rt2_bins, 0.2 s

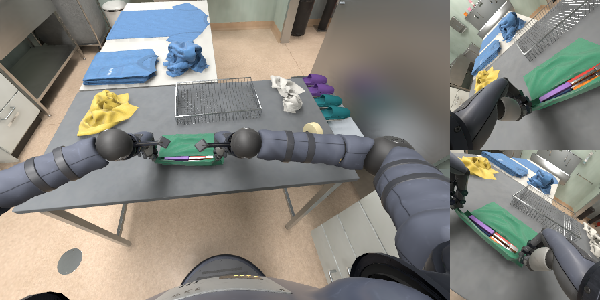R 486 -19 897, -2 21 -98, 99 11 0, 0, tips 15 42 125, 20 53 126, 4 47 125, -13 47 121, -28 49 109. L 505 199 900, -2 0 -100, -100 0 2, 0, tips 15 -40 125, 22 -51 126, 4 -49 126, -13 -47 121, -28 -49 109. Base. Head -6 54. Camera 123 -7 1437, 58 -6 -81, -10 -99 0

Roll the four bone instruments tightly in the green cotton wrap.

0 128 128 130 128 128 128 255 128 128 128 128 128 128 128 128 128 128 128 128 128 128 128 128 128 130 128 128 128 255 128 128 128 128 128 128 128 128 128 128 128 128 128 128 128 128 128 128 128 128
